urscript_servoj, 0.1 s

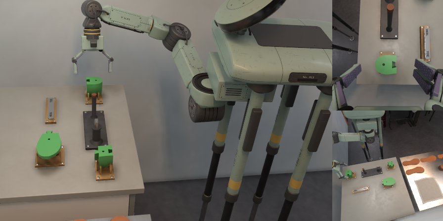R joints 82 105 -73 87 -54 105 -80, 642 -226 118, -4 34 -94, 99 10 0, 120. Torso joints 604. Base. Camera 584 1336 1072, -13 -80 -58, -99 9 9
servoj([1.4226, 1.8385, -1.2689, 1.5164, -0.9438, 1.8340, -1.3961])
rq_move(0)
set_torso([0.604])
set_base([0.000, 0.000, 0.0000])

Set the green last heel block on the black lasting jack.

servoj([1.4228, 1.8369, -1.2699, 1.5198, -0.9472, 1.8321, -1.3973])
